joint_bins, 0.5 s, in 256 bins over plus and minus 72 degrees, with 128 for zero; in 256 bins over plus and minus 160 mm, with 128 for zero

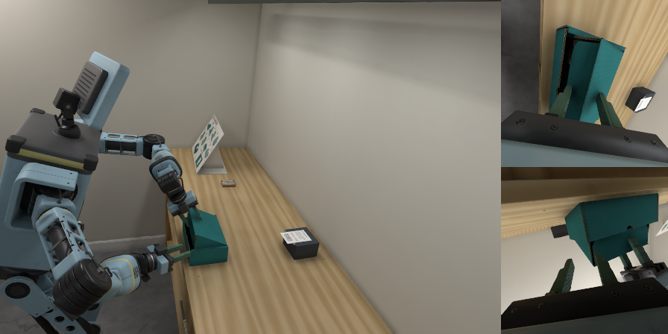R joints 90 73 -122 133 -60 -53 123, 438 -248 952, 92 38 -11, -38 92 -1, 40. L joints 106 0 -94 90 58 -85 0, 505 -89 973, 48 -2 -88, 88 -4 48, 46. Torso joints 462. Base. Camera 262 -1230 1754, 35 84 -41, 94 -33 10

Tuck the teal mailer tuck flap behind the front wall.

128 128 128 128 128 128 128 94 127 128 121 134 119 129 138 118 127 128 128 128
